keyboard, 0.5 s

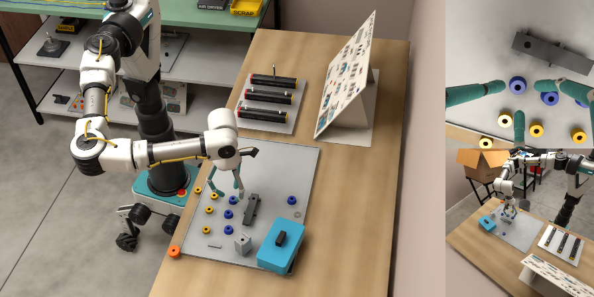R -97 1320 1064, 0 100 0, -44 0 -90, 43, tips 0 -28 200, 24 14 200, -24 14 200. Base. Camera 1375, -7 72 69, 100 9 0

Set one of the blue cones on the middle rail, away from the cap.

> f10 w1 q5 x1
